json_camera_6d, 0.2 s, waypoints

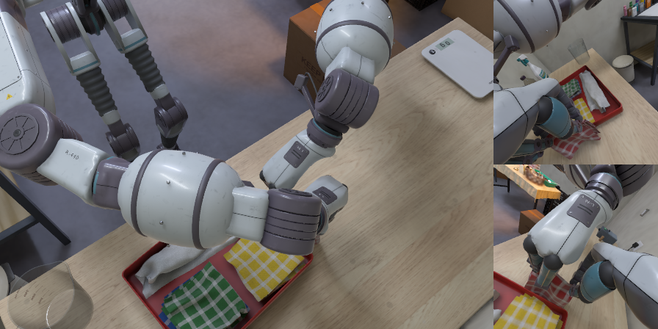R 135 108 858, 1 49 87, 73 -60 33, 0, tips 22 47 154, 28 65 155, 6 61 154. L 72 54 890, 1 49 87, 73 -60 33, 0, tips 21 -46 154, 30 -63 155, 5 -60 153. Base. Camera 1790, 0 -50 -87
{"right": {"position": [0.135, 0.108, 0.858], "rotation": [-0.683, -0.632, 0.366, 0.730, -0.599, 0.328], "gripper": 0.000, "thumb": [0.022, 0.047, 0.154], "index": [0.028, 0.065, 0.155], "middle": [0.006, 0.061, 0.154]}, "left": {"position": [0.072, 0.054, 0.890], "rotation": [-0.687, -0.630, 0.363, 0.727, -0.601, 0.333], "gripper": 0.000, "thumb": [0.021, -0.046, 0.154], "index": [0.030, -0.063, 0.155], "middle": [0.005, -0.060, 0.153]}, "base": [0.000, 0.000, 0.000]}

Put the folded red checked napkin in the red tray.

{"right": {"position": [0.117, 0.130, 0.859], "rotation": [-0.683, -0.632, 0.367, 0.729, -0.623, 0.285], "gripper": 0.001, "thumb": [0.025, 0.083, 0.137], "index": [0.028, 0.041, 0.144], "middle": [0.007, 0.051, 0.148]}, "left": {"position": [0.053, 0.076, 0.892], "rotation": [-0.687, -0.627, 0.369, 0.726, -0.622, 0.293], "gripper": 0.000, "thumb": [0.025, -0.083, 0.137], "index": [0.028, -0.038, 0.143], "middle": [0.007, -0.052, 0.148]}, "base": [0.000, 0.000, 0.000]}
